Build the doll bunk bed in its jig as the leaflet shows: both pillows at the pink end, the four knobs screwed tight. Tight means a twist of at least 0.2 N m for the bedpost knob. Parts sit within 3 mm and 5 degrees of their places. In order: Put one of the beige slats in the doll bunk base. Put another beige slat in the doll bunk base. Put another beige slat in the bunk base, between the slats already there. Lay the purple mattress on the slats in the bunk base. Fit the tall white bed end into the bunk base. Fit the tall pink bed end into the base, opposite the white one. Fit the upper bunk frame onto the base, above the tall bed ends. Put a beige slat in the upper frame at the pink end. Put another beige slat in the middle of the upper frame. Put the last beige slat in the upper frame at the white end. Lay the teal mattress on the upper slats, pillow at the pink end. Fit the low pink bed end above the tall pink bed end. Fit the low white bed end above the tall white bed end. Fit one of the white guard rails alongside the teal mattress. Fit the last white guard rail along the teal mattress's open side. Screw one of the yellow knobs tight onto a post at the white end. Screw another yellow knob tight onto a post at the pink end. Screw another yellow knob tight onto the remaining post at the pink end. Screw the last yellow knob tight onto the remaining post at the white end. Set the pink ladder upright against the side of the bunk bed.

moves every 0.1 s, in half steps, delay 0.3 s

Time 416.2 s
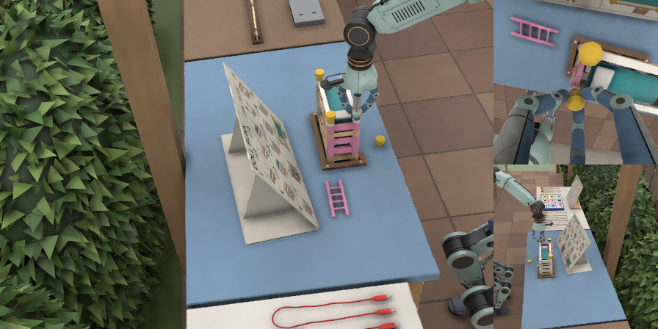C545 R547746533500600500518500598023t500480646i519507646m487513646e619641505

R507440505500468500500t500494500m491502500
R516426510500452500500m496500501
R536434523500442500500
R556454535500436500500i500501500m500499500
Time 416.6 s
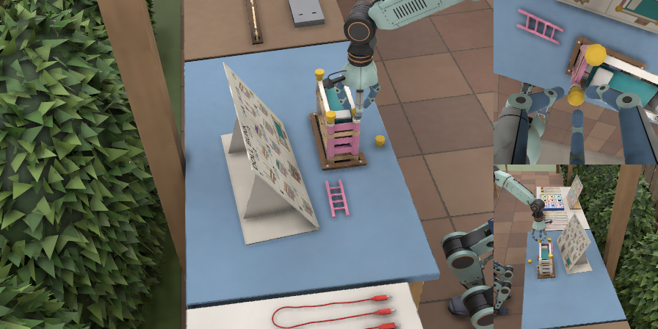C545 R548740533500600500504500600044t500469646i526513646m475517646e622639504

R565492543500436500500m500499500
R566526545502436499500
R550556534502438499500
R534576524502436499500
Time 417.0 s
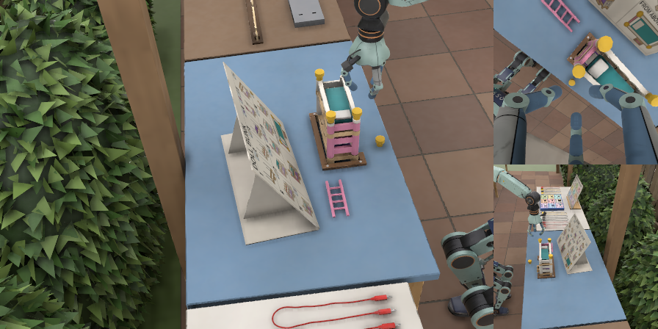C545 R556728539499600500461500592046t500469646i527515646m473516647e631634503

R520588515502436499500
R511594507502436499500
R504594502502438499500
R500594500502438499500
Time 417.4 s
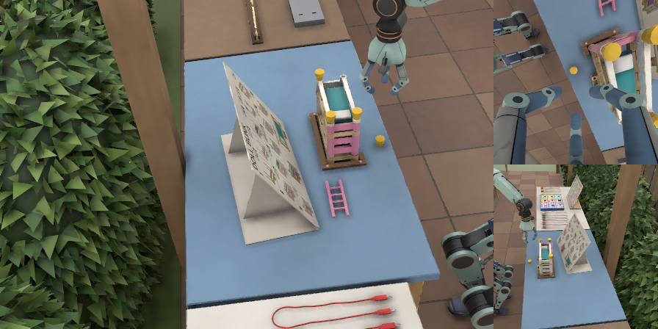C545 R567741545499600500423500564046t500469646i526515646m473516647e630635505

R499588498500440500500
R499580498500446500500
R500562500500464500500
R500542500501482502500
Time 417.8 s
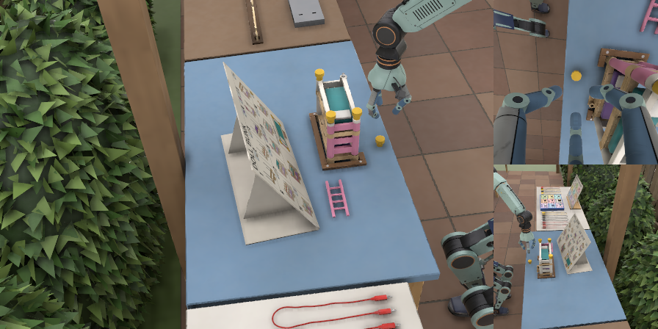C545 R567762546500600500402500522046t500469646i526515646m473516647e620641510

R500520500
R500506500
hold
hold
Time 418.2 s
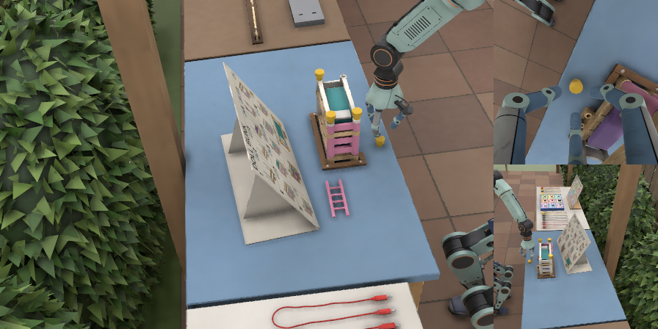C545 R567774546500600500400500499046t500469646i526515646m473516647e615645513

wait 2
R500512500
R500526500
R500540500
R498546501
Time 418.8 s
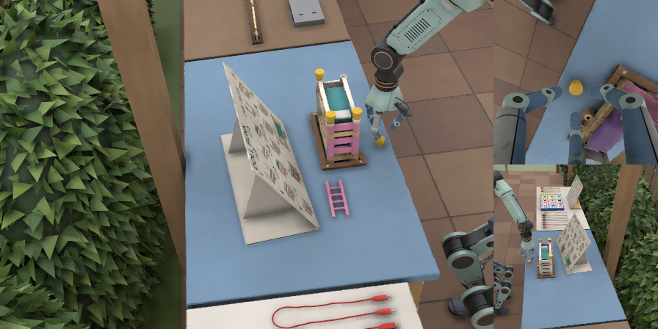C545 R567774546500600500400500499046t500469646i526515646m473516647e615646513

R500538500
R500524500
R500512500
hold
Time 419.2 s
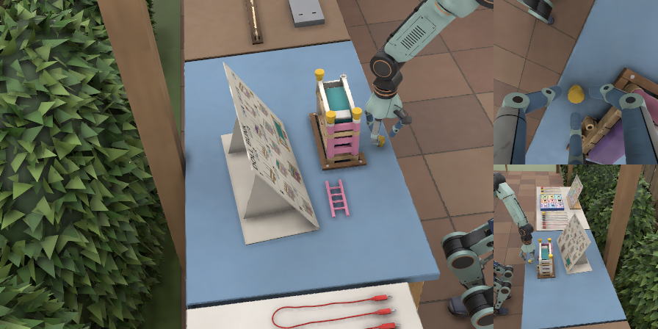C545 R567783546500600500400500499046t500469646i526515646m473516647e610650516

hold
hold
Rt500504500i496498500m504497500
hold
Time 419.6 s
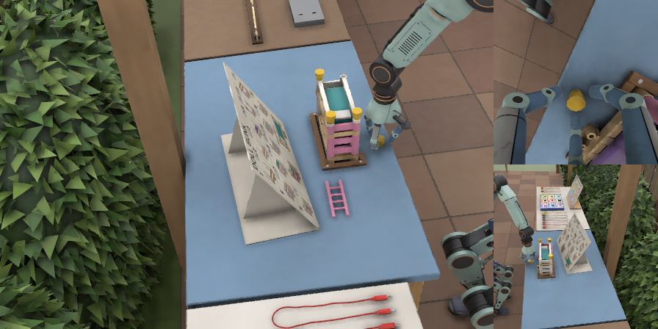C545 R567785546500600500400500499046t500469646i526515646m473516647e609651516

Rt500504500i496498500m505497500
Rt500504500i496498500m505498500
Rt500504500i496498500m505498500
Rt500504500i496498500m505497500
Rt500504500i496498500m505497500
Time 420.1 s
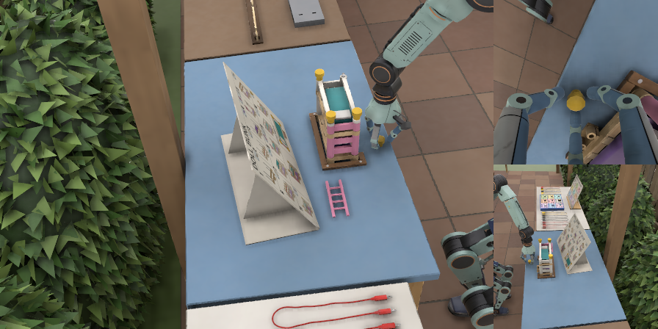C545 R567785546500600500400500499035t500474646i522513646m478513647e609651516

Rt500504500i496498500m505497500
Rt500504500i496497500m505497499
Rt500502500i500499500m501499499
Rt500504498i494496497m507496496
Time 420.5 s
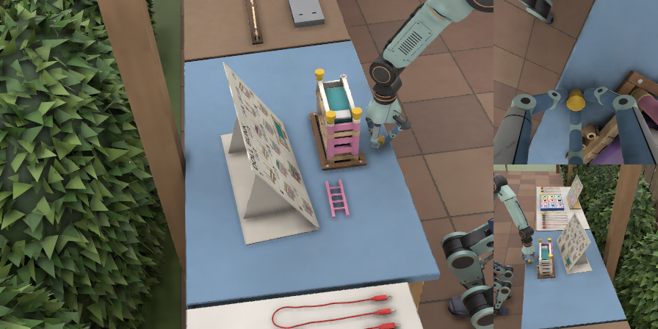C545 R567785546500600500400500499025t500479646i518511647m483510647e609651516

Rt500508496i488493493m513493493
Rt500512494i483491491m517490491
hold
R500494500i485492492
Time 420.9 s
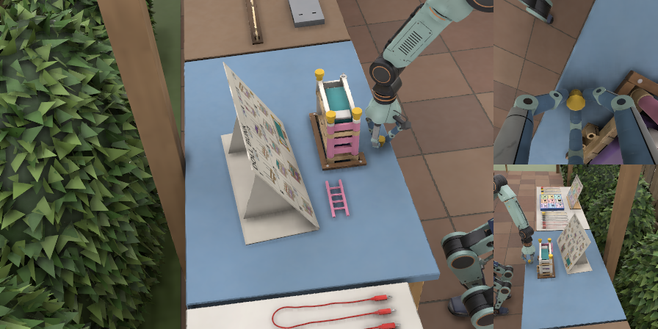C545 R567785546500600500400500499022t500480646i517510646m485509646e609651516

R500486500
R500476500500492500500
R500470500499478498500
R500458503499462498500
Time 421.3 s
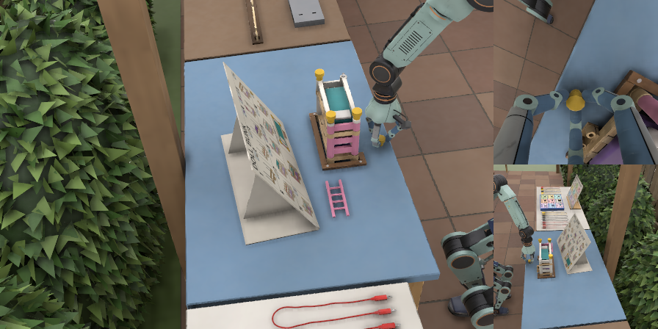C545 R567784546500600500400500499021t500481646i516509646m485509646e609651516

R501448507500450500500
R501440514500440500500
R499440521500438500500
R498444530502438499500
